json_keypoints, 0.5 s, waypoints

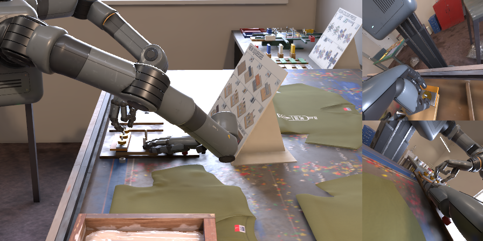R 480 -103 -23, -18 26 -95, -54 78 32, 28, tips 58 103 74, 33 143 96, 6 153 101, -22 144 97. L 390 69 66, -1 0 -100, 93 36 -1, 24, tips 17 -26 123, 25 -67 125, 6 -67 125, -13 -40 67. Base. Camera -84 -1615 657, 35 88 -32, 93 -37 0
{"right": {"points": [500.8, -135.0, 90.4, 492.7, -122.1, -31.0, 466.9, -84.4, -15.7], "thumb": [58.1, 103.3, 73.7], "index": [33.3, 142.9, 96.1], "middle": [5.6, 153.0, 101.2], "ring": [-21.9, 144.4, 97.1]}, "left": {"points": [391.0, 68.4, 185.6, 410.6, 76.5, 65.5, 369.3, 60.5, 65.8], "thumb": [16.6, -26.5, 123.1], "index": [25.3, -67.0, 124.5], "middle": [5.6, -67.5, 124.6], "ring": [-13.1, -40.2, 66.7]}, "base": [0.0, 0.0, 0.000]}

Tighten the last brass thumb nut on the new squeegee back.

{"right": {"points": [500.8, -134.7, 90.1, 492.7, -122.0, -31.3, 467.2, -84.7, -16.4], "thumb": [58.7, 103.1, 73.7], "index": [33.2, 143.0, 96.0], "middle": [5.6, 151.2, 103.1], "ring": [-22.0, 143.7, 96.7]}, "left": {"points": [393.4, 69.2, 174.1, 404.4, 72.9, 54.0, 381.9, 65.8, 54.1], "thumb": [17.2, -37.5, 120.8], "index": [24.6, -59.8, 123.3], "middle": [5.6, -58.9, 123.0], "ring": [-13.1, -40.2, 65.7]}}
